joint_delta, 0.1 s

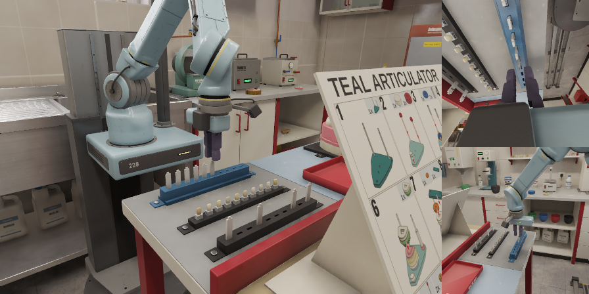R joints -27 36 -38 109 16 53 49, 537 -5 77, 0 0 -100, -100 1 0, 14. Torso joints 531. Base. Camera 997 -347 283, -75 58 -32, 61 79 1

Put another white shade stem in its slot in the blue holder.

R498522501438480549514500
